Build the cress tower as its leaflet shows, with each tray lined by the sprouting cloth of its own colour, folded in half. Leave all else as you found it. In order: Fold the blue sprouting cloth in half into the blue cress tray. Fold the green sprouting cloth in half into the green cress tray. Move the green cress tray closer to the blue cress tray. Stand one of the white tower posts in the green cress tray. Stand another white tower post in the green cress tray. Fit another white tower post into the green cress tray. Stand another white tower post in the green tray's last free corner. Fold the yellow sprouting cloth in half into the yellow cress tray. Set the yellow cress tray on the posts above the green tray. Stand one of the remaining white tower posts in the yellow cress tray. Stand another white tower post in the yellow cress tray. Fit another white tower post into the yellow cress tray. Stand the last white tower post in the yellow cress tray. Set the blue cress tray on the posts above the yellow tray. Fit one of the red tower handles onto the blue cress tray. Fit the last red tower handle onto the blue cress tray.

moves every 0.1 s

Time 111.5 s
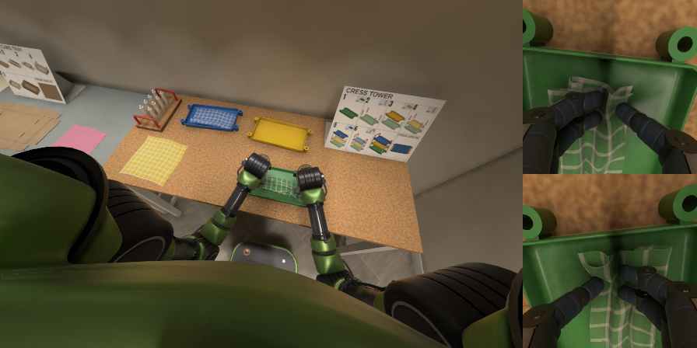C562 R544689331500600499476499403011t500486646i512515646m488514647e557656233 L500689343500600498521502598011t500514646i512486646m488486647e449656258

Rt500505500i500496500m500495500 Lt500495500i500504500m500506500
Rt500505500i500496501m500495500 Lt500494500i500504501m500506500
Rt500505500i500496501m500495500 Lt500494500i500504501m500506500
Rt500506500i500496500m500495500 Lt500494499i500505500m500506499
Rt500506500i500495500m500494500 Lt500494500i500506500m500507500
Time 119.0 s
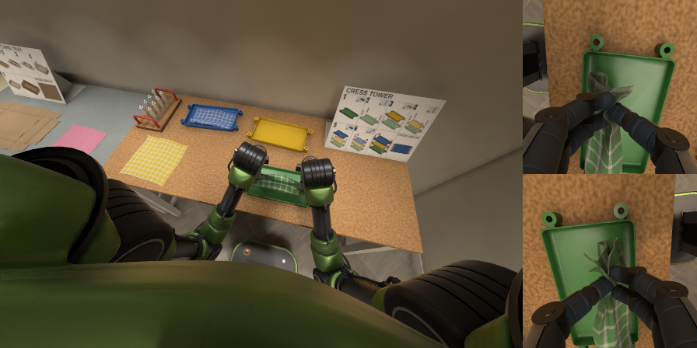C562 R541659321500600500476500403000t500495645i512508647m488508648e556656238 L496659332500600500521500598000t500506645i512495646m488495647e451656260

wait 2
R500500499
R500501498 L499501499
R500503497 L499503498
R500504496 L499504497
R499505496 L499505497
R499506495 L499506497
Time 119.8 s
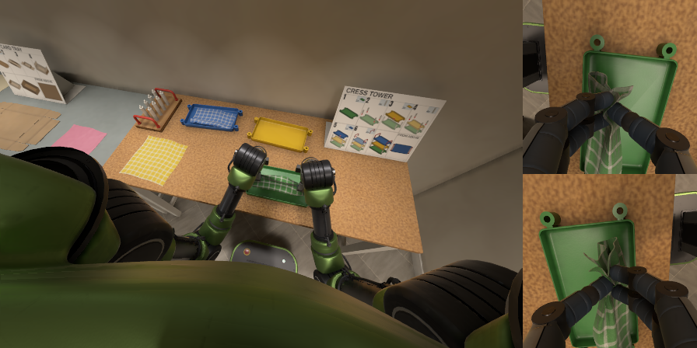C562 R541660320500600501476501403000t500495645i512508647m488508648e556656237 L496660332500600500521500598000t500506645i512495646m488495647e451656259

R499508495 L499507497
R499509495 L499508497
R499510496 L499509498
R499510496 L499510498
R500510497 L499510498
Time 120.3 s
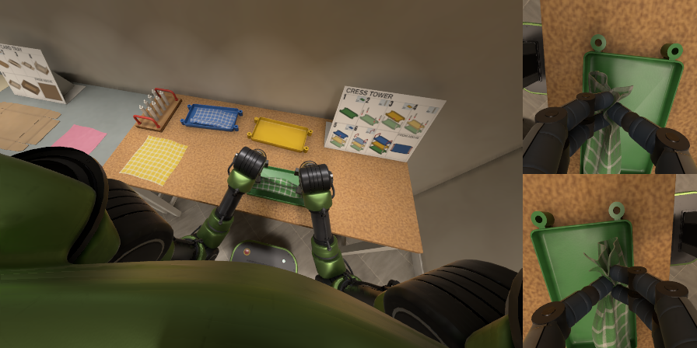C562 R540664319500600500476500403000t500495645i512508647m488508648e557656233 L496663331500600500521500598000t500506645i512495646m488495647e449656257

R500510497 L499510498
R500510498 L499510498
R500510498 L499509499
R500510498 L499509499
R500510499 L499509499
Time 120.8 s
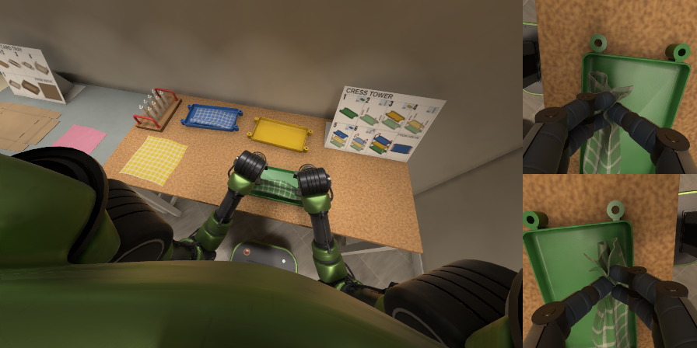C562 R540668319500600500476500403000t500495645i512508647m488508648e558656230 L495668331500600500521500598000t500506645i512495646m488495647e447656254

R500510499 L500509500
R500510501 L500509500
R501510502 L500510501
R501510504 L500510503
R502509505 L500509504
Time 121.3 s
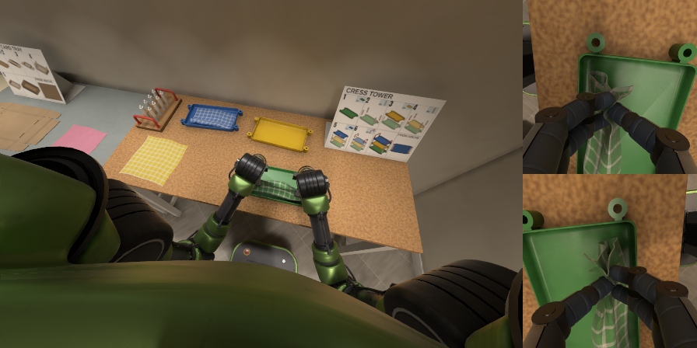C562 R540672319500600500477500403000t500495645i512508647m488508648e558656229 L496672331500600500521500598000t500506645i512495646m488495647e446656253

R502508506499500500500 L501508505
R502506507 L501507506500500500500
R502505507499500501500 L501505507499500500500
R502504508498500501500 L501505508
R503503509 L502504508498500501500
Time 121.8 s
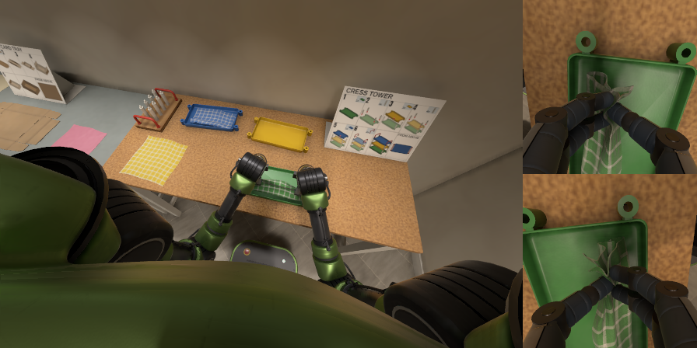C562 R541675322500600499477499403000t500495645i512508647m488508648e558656231 L496675334500600499521501598000t500506645i512495646m488495647e447656254

R503503510498500500500 L502504509498500501500
R503504510498500500500 L502503509498500501500
R503504510498500500500 L502503509498500500500
R503504509498500500500 L502504509498500500500
R502504508498500500500 L502504508498500500500
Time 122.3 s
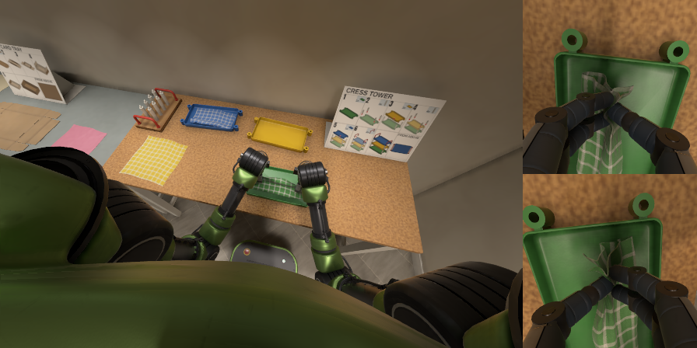C562 R542677327499600496477495403000t500495645i512508647m488508648e556656235 L497676338499600496521504598000t500506645i512495646m488495647e450656258

R502505508498500501500 L501505508498500501500
R502505508498500501500 L501505508498500501500
R502506508 L502506508498500501500
R502506508498500500500 L502506507498500500500
R502506508498500500500 L502506507498500500500
